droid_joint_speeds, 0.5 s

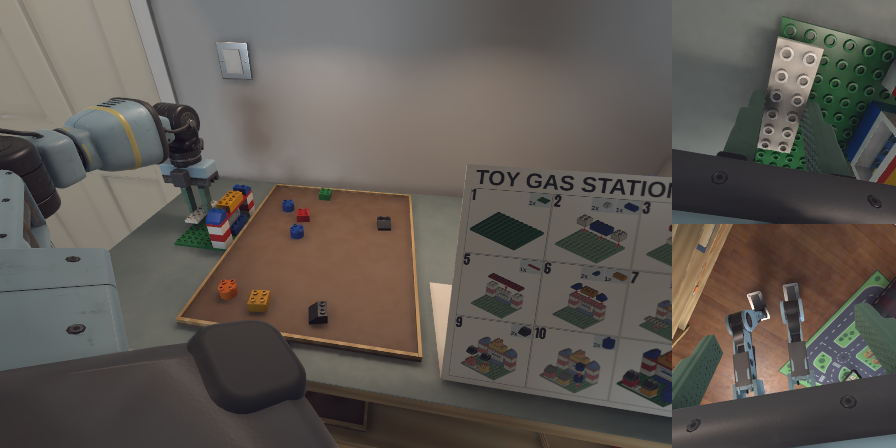R joints 139 39 -79 129 -64 98 -86, 340 -135 178, 0 0 -100, 0 -100 0, 110. L joints 94 100 -69 67 -85 88 11, 294 771 42, -1 0 -100, 68 -73 -1, 31. Torso joints 365. Base. Head 53 34. Camera 182 71 424, 50 66 -57, 80 -60 0

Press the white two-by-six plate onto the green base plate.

[0.00, 0.00, 0.00, 0.00, 0.00, 0.00, 0.00, 0.00, -0.02, 0.04, -0.05, 0.06, 0.04, -0.06, 0.00, 1.00, 0.000, 0.000, 0.000, 0.000, 0.00, 0.00]
